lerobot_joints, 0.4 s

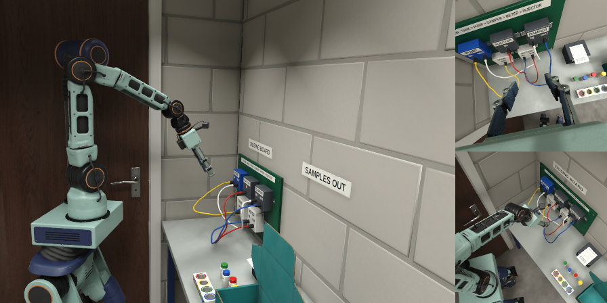R joints -56 -8 -23 125 -16 33 23, 432 220 355, 48 19 -86, 37 -93 0, 70. Torso joints 389. Base. Camera 588 -1190 700, -5 98 -19, 100 6 4
{"j1.pos": -56.4, "j2.pos": -7.9, "j3.pos": -22.7, "j4.pos": 124.6, "j5.pos": -16.1, "j6.pos": 33.0, "j7.pos": 22.6, "grip.pos": 51, "t1.pos": 389.0, "forward.pos": 0.0, "left.pos": 0.0, "turn_left.pos": 0.0}

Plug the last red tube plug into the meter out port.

{"done": true}
